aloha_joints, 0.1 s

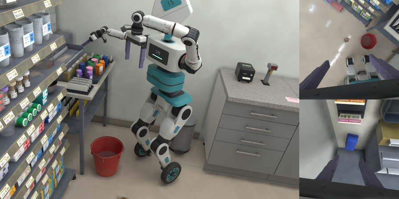R joints 122 118 -106 66 -108 47 -1, 242 -917 130, 48 -57 -66, 77 64 1, 64. L joints 143 20 -114 80 -42 98 -128, 427 106 381, 0 0 -100, 0 -100 0, 128. Torso joints 326. Base. Camera 1307 1252 952, -59 -64 -49, -78 62 12
[2.494, 0.354, -1.990, 1.391, -0.733, 1.710, -2.232, 1.00, 2.129, 2.055, -1.848, 1.146, -1.880, 0.823, -0.009, 0.50, 0.326, 0.000, 0.000, 0.000]

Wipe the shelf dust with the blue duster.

[2.495, 0.353, -1.990, 1.388, -0.733, 1.713, -2.233, 1.00, 2.290, 2.012, -2.061, 0.973, -1.753, 0.692, -0.196, 0.50, 0.325, 0.000, 0.000, 0.000]
